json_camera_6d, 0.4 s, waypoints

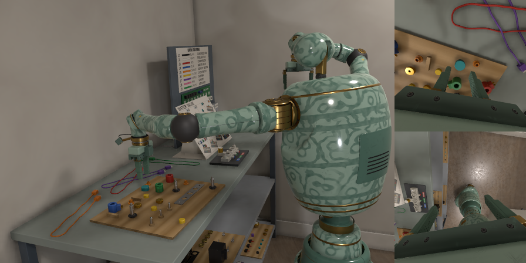R 489 -219 1664, 6 97 23, 100 -5 -6, 110. L -211 164 1339, 5 97 25, 36 -25 90, 43. Base. Camera 537, -6 -97 -23
{"right": {"position": [0.489, -0.219, 1.664], "rotation": [0.045, -0.234, 0.971, 0.997, -0.047, -0.057], "gripper": 0.110}, "left": {"position": [-0.211, 0.164, 1.339], "rotation": [-0.932, -0.044, 0.359, 0.358, -0.252, 0.899], "gripper": 0.043}, "base": [0.000, 0.000, 0.000]}

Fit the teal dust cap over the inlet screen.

{"right": {"position": [0.489, -0.219, 1.664], "rotation": [0.045, -0.234, 0.971, 0.997, -0.047, -0.057], "gripper": 0.110}, "left": {"position": [-0.207, 0.213, 1.351], "rotation": [-0.935, -0.040, 0.352, 0.350, -0.252, 0.902], "gripper": 0.043}, "base": [0.000, 0.000, 0.000]}
